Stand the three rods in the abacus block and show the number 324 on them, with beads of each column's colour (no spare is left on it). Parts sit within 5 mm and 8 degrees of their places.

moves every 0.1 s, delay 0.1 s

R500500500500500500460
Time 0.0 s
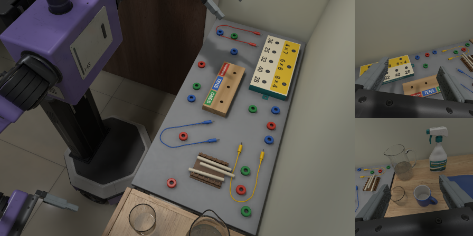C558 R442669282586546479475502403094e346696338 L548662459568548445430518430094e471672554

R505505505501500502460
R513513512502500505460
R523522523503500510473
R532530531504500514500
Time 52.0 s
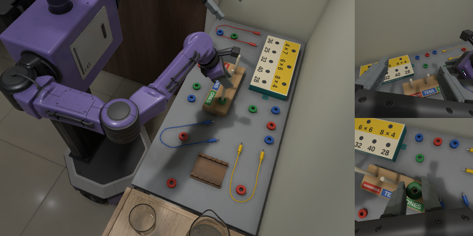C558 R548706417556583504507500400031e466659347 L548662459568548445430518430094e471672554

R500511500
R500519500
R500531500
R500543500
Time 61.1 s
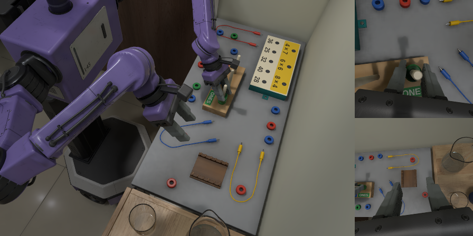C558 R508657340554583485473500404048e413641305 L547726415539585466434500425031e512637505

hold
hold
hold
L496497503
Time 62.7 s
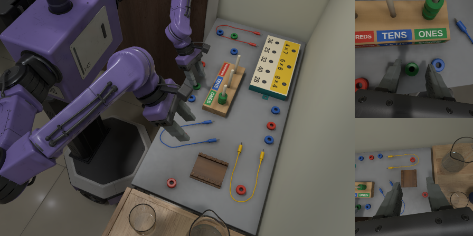C558 R508657341554583485473500404048e413641305 L523732440537588470438500422048e502640528

hold
hold
hold
L502511499
L503521497
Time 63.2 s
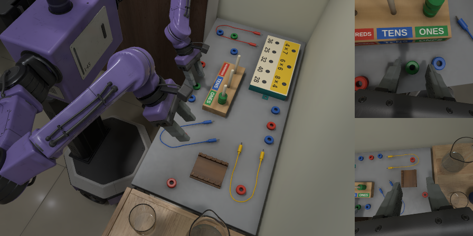C558 R508657340554583485473500404048e413641305 L522732440537588471438500422048e502640528

L505527496
L505523497
L503515498
L501507499500500500500
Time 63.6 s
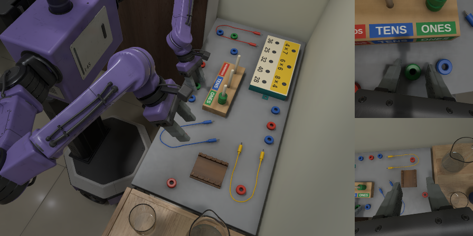C558 R508658340554583485473500404048e413641305 L524740439537588471438500422048e506643524

L500502500
hold
hold
L500500500500500500460
L500500500500500500460
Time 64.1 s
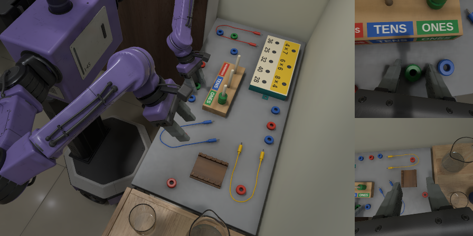C558 R508658340554583485473500404048e413641305 L524742439537588471438500422048e507644523

L500500500500500500464
hold
L500493500
L501482499
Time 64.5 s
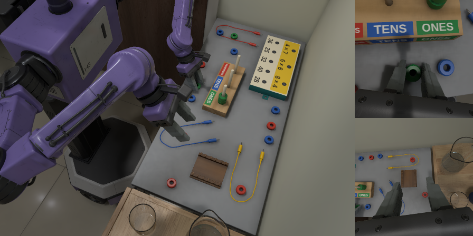C558 R508657340554583485473500404048e413641305 L524742439537588471438500422031e507644523

L506467494500501500500
L512456487
L518449480500502500500
L522447476
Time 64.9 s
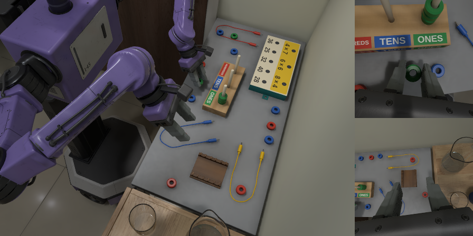C558 R508657341554583485473500404048e413641305 L527730436536588471437500422031e504639524

L524448474500502500500
L526449473
L529456470500502500500
L533467466
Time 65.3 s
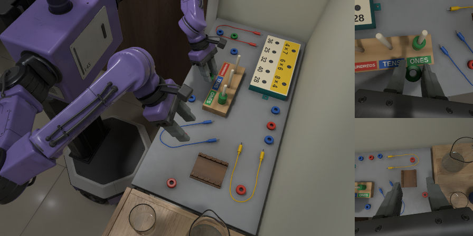C558 R508658340554583485473500404048e413641305 L535712428536589470436500423031e503631520

L532481466500502500500
L526492472
L518498482
L510500491
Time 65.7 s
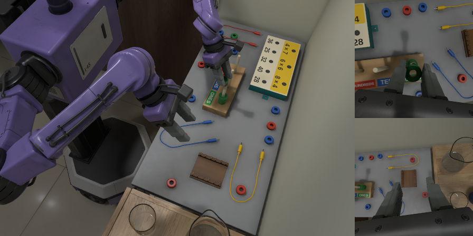C558 R508658340554583485473500404048e413641305 L545706417535589470434500425031e506627510

L504501497
hold
hold
hold
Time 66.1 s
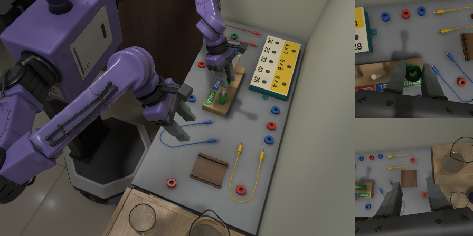C558 R508657340554583485473500404048e413641305 L547706415535589470434500425031e507628508

L500502500
L501504500
L501508500
L501513500
L500520500
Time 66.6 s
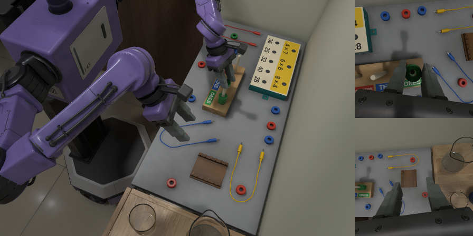C558 R508657340554583485473500404048e413641305 L547707415535589470434500425031e508628507

L499526500
L499531500
L499532500
L500526500
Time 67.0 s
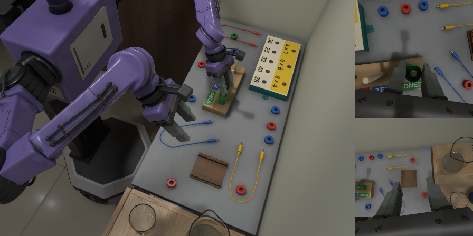C558 R508657340554583485473500404048e413641305 L547715415535589470434500425031e510631506

L500518500
hold
hold
hold
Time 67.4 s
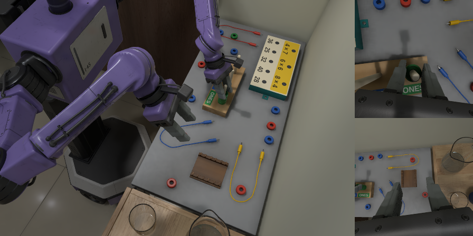C558 R508658340554583485473500404048e413641305 L547723415535589470434500425031e511634504

L500500500500500500517
hold
hold
hold
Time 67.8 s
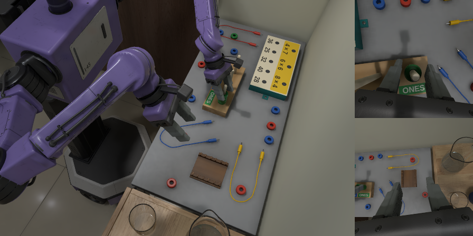C558 R508658340554583485473500404048e413641305 L547723415535589470434500425048e511634504

L498499501
L492494506
L484489513
L473489518499500500500
L462496520499500499500
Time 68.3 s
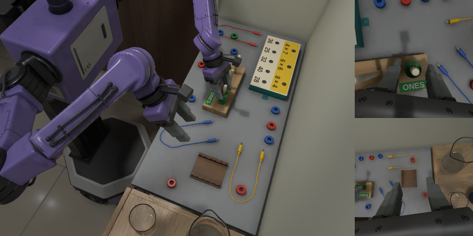C558 R508658340554583485473500404048e413641305 L545721417535589470434500425048e510633506

L455509517499500499500
L453521512499500498500
L454527508
L457528506498500499500
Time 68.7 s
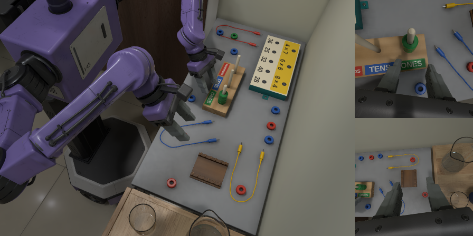C558 R508657341554583485473500404048e413641305 L531723423537587468434500425048e508633513

L465522505498500499500
L474516504
L485509502
hold
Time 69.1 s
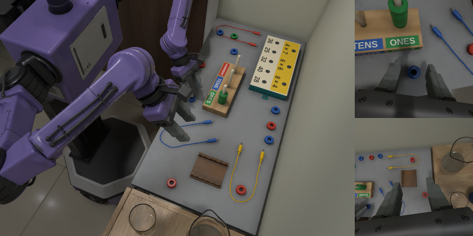C558 R508657340554583485473500404048e413641305 L518731424538586467434500425048e510637511

hold
hold
hold
L502511499
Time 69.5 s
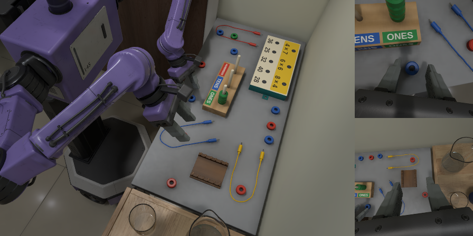C558 R508658340554583485473500404048e413641305 L517732425538586467434500425048e510637511

L504521497
L505527497
L505523497
L503515498
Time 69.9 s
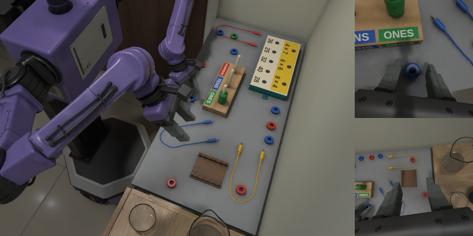C558 R508658340554583485473500404048e413641305 L518739424538586467434500425048e512641508

L500508499
hold
hold
hold
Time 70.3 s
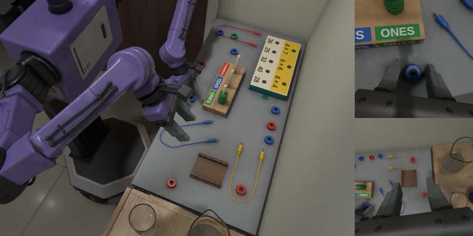C558 R508657340554583485473500404048e413641305 L518742423538586467434500425048e513643506

L500500500500500500460
L500500500500500500460
L500500500500500500460
hold
L501497500
L502487501500499500500
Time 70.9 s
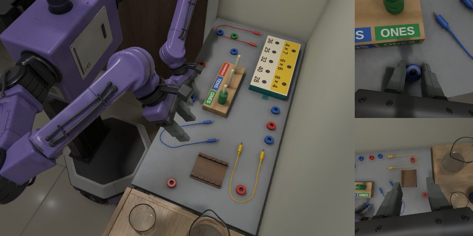C558 R508657340554583485473500404048e413641305 L518742423538586467434500425031e513643506

L506473502500498500500
L516460505500496500500
L527452508500495500500
L536449510500495500500
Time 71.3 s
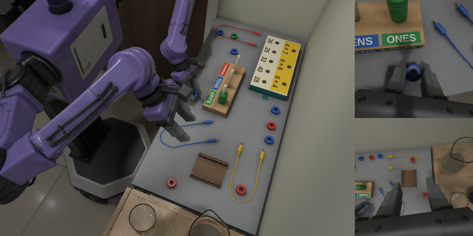C558 R508658340554583485473500404048e413641305 L520734424539586467436500423031e511639510

L541448511500495500500
L543449512501495500500
L545452512501494500500
L549462513500494500500
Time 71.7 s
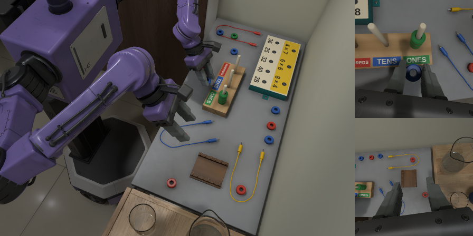C558 R508658340554583485473500404048e413641305 L533717428540586470440500420031e504631519

L551474514500494500500
L545487513
L534495510500497499500
L520500505
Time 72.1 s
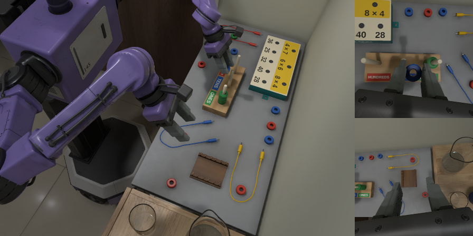C558 R508657340554583485473500404048e413641305 L550706432542587473446500416031e502630522

L510501502
hold
L501500501
hold
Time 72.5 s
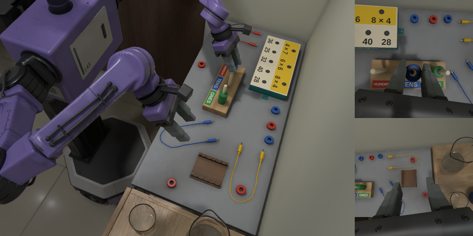C558 R508657340554583485473500404048e413641305 L555706434543586473447500415031e502630522

hold
hold
L500502500
L500505500
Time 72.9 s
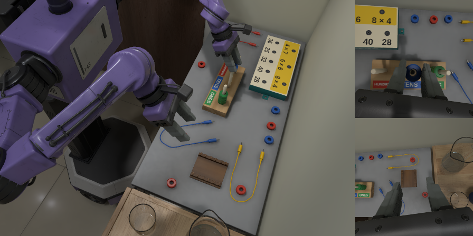C558 R508657340554583485473500404048e413641305 L555706434543586473447500415031e502630522

L500509500
L500514500
L500523500
L500533500
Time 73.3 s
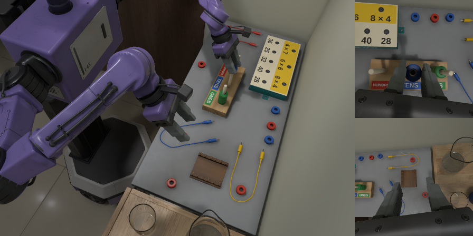C558 R508657340554583485473500404048e413641305 L556709434543586473447500415031e503631521

L499544500
L499550500
L499546500
L500538500
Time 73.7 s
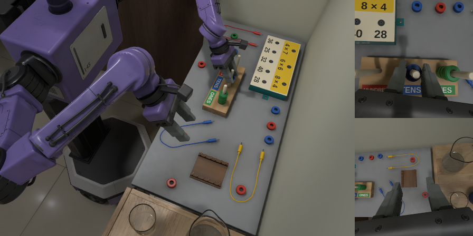C558 R508657340554583485473500404048e413641305 L555724434543586473447500415031e507636518

L500525500
L500515500
L499507500
hold
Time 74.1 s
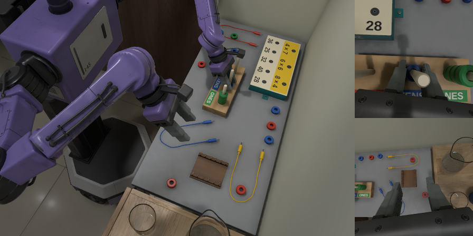C558 R508658340554583485473500404048e413641305 L556733434543586473447500415031e509640516

hold
hold
hold
L500500500500500500517
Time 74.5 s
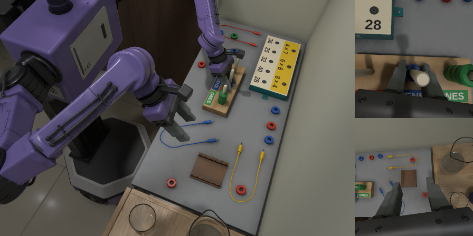C558 R508658340554583485473500404048e413641305 L555734434543586473447500415031e510641516

hold
hold
hold
L498499501
L490493507
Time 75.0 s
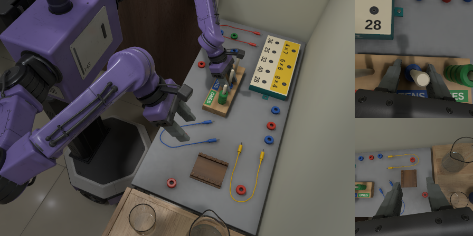C558 R508658340554583485473500404048e413641305 L555734434543586473447500415048e510641516

L482486516500499500500
L477482532500495500500
L477483547500491500500
L484489560500486501500
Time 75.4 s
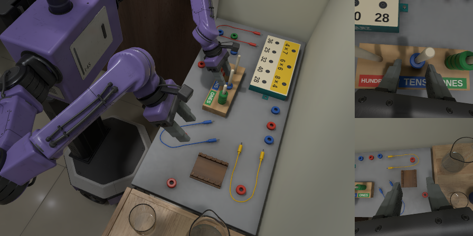C558 R508658340554583485473500404048e413641305 L550729440544586474449500414048e506639522

L492494566501483501500
L503497569501481501500
L512498568501480501500
L523499563500480501500
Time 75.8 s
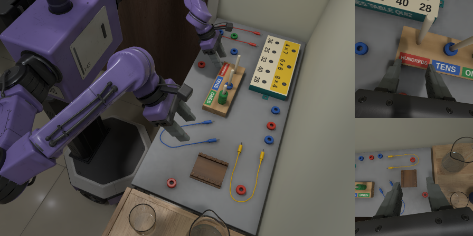C558 R508657340554583485473500404048e413641305 L548726463548586483467500406048e492645541

L533500558501481501500
L541503553501481501500
L543507547501482501500
L534514534501484501500
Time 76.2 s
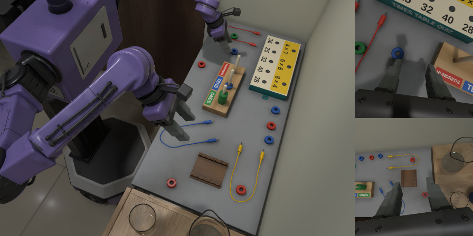C558 R508657341554583485473500404048e413641305 L559727482549587494489499401048e482657550

L521518521501489500500
L509515509501493500500
hold
hold
